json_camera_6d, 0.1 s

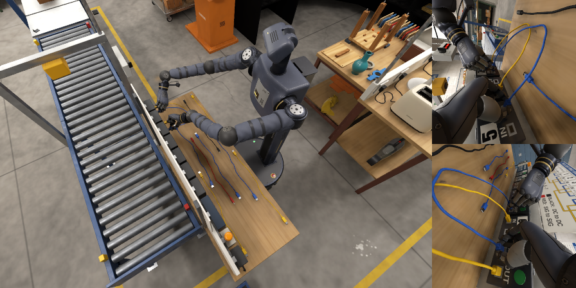R -377 -230 1440, -53 64 56, 39 77 -51, 2, tips 17 35 124, 22 59 126, 6 45 64, -10 42 57, -22 41 52. L -284 -104 1369, -55 68 49, 51 74 -44, 2, tips 17 -36 124, 19 -61 127, 7 -45 63, -10 -43 57, -22 -41 51. Base. Camera 1227, -2 -49 -87
{"right": {"position": [-0.377, -0.230, 1.440], "rotation": [0.751, 0.051, 0.658, 0.392, 0.768, -0.507], "gripper": 0.002, "thumb": [0.017, 0.035, 0.124], "index": [0.022, 0.059, 0.126], "middle": [0.006, 0.045, 0.064], "ring": [-0.010, 0.042, 0.057], "little": [-0.022, 0.041, 0.052]}, "left": {"position": [-0.284, -0.104, 1.369], "rotation": [0.659, -0.012, 0.752, 0.515, 0.736, -0.440], "gripper": 0.002, "thumb": [0.017, -0.036, 0.124], "index": [0.019, -0.061, 0.127], "middle": [0.007, -0.045, 0.063], "ring": [-0.010, -0.043, 0.057], "little": [-0.022, -0.041, 0.051]}, "base": [0.000, 0.000, 0.000]}

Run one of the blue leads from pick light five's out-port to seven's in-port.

{"right": {"position": [-0.385, -0.224, 1.440], "rotation": [0.725, 0.088, 0.683, 0.394, 0.760, -0.517], "gripper": 0.000, "thumb": [0.019, 0.068, 0.108], "index": [0.023, 0.026, 0.109], "middle": [0.007, 0.045, 0.063], "ring": [-0.011, 0.043, 0.056], "little": [-0.022, 0.042, 0.051]}, "left": {"position": [-0.294, -0.096, 1.366], "rotation": [0.658, -0.011, 0.753, 0.516, 0.735, -0.440], "gripper": 0.000, "thumb": [0.019, -0.068, 0.109], "index": [0.022, -0.029, 0.112], "middle": [0.007, -0.045, 0.063], "ring": [-0.011, -0.042, 0.057], "little": [-0.021, -0.041, 0.052]}, "base": [0.000, 0.000, 0.000]}
